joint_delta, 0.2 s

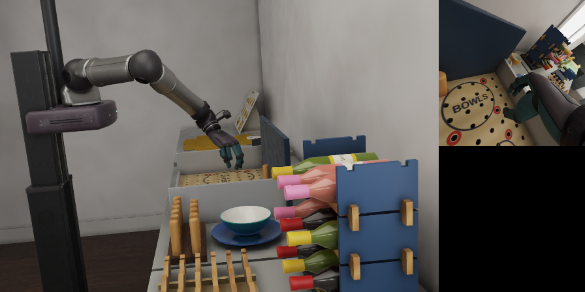R joints 41 88 60 102 45 -80 -50, 573 -54 169, 12 -3 -99, 60 -80 10, 34, tips 15 22 124, 24 72 126, 6 71 125, -10 40 66, -22 39 59. Torso joints 871. Base. Camera 497 -1664 556, 2 98 -19, 100 -4 -8

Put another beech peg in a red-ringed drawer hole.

R625461438630380579500500t500500500i500500500m500500500r500500500l501500500 B500500500
